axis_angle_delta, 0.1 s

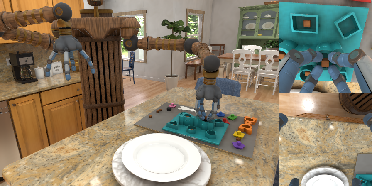R 569 -146 352, 0 0 -100, 0 100 0, 195, tips 0 -110 179, 109 0 179, 0 109 179, -109 0 179. L 733 535 100, 0 0 -100, -5 100 0, 23, tips 0 21 179, 22 0 179, 0 -22 179, -21 0 179. Base. Camera 1590 6 543, -93 18 -31, 20 98 -3

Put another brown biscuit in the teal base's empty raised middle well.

right position: 0.0 0.0 0.0; rotation: -0.20 0.98 -0.04 0.1
left position: 0.0 0.0 0.0; rotation: 0.12 0.99 0.02 0.1; gripper: 2.8; thumb: 0.0 0.3 0.0; index: 0.3 0.0 0.0; middle: 0.0 -0.3 0.0; ring: -0.3 0.0 0.0
base: 0.0 0.0 0.0
